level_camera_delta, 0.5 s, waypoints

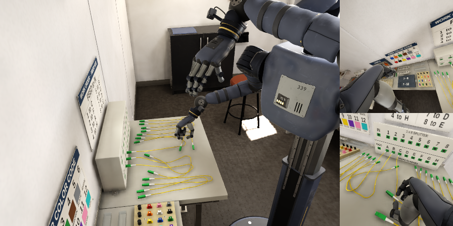R 43 847 1076, 4 90 -44, -100 0 -9, 7, tips 17 31 106, 18 63 108, 6 43 74, -10 41 66, -21 39 60. L 90 316 657, 0 100 0, 84 0 54, 96, tips 15 12 123, 21 -106 124, 4 -106 125, -13 -107 122, -28 -104 102. Base. Camera 1787, -2 53 85, 100 5 0

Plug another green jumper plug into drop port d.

R474502502500499500501t499500500i500500500m500500500r500500500l500500500 L499500500500500500500 B500500500
